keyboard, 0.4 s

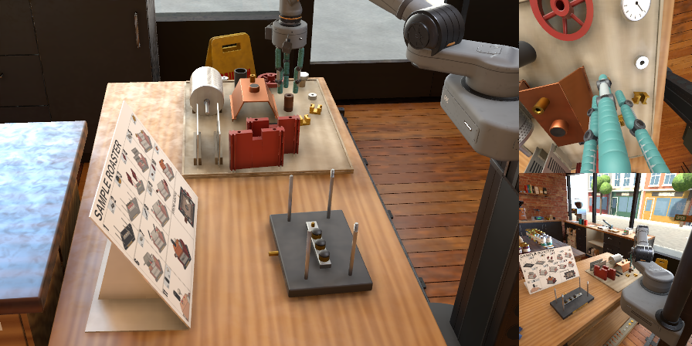R 99 812 1741, 0 100 -1, 81 1 59, 38. Base. Camera 877, 1 54 84, 100 -2 0

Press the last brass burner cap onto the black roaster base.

> f3
